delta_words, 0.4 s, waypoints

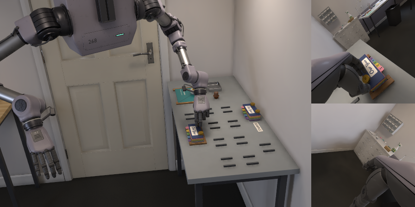R -420 681 950, 0 100 0, 53 0 -85, 96, tips 15 -12 123, 26 105 124, 5 106 125, -16 106 122, -40 102 103. L 148 855 1470, -1 100 1, 6 -1 100, 32, tips 15 -24 125, 23 -70 125, 5 -70 125, -11 -40 66, -27 -38 59. Base. Camera 1709, -4 45 89, 100 8 0

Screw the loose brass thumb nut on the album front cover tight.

R right 0 tipaway 0 L near 1 ccw 36t500500500i500500500m500500500r500499499l500500500 B500500500
